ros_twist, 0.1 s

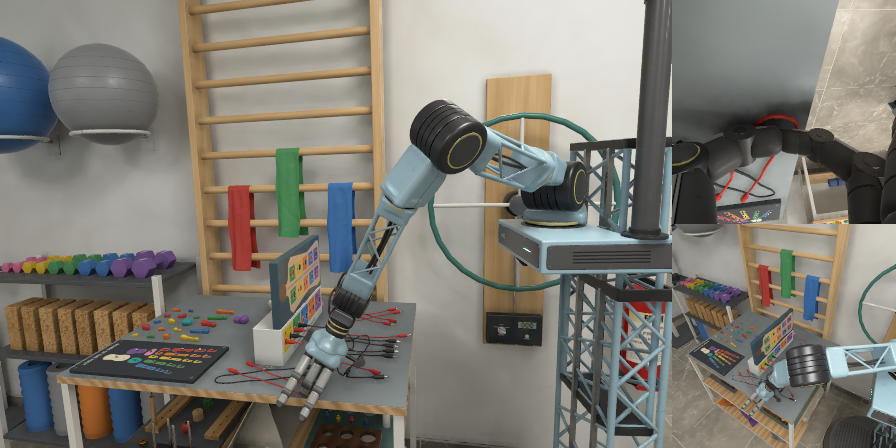R 739 206 807, 46 7 -89, 13 98 14, 0, tips 0 -12 157, 30 111 168, 0 4 158, -30 115 165. Camera 542 1211 1394, 10 -98 -15, -99 -10 -4

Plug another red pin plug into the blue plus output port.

twist: {linear: {x: -0.125, y: 0.013, z: 0.000}, angular: {x: 0.00, y: 0.00, z: 0.00}}
gripper: {position: 0.000}
thumb: {thumb_x: 0.000, thumb_y: 0.000, thumb_z: 0.000}
index: {index_x: 0.000, index_y: -0.013, index_z: 0.004}
middle: {middle_x: 0.000, middle_y: 0.000, middle_z: 0.000}
ring: {ring_x: 0.000, ring_y: 0.000, ring_z: 0.000}
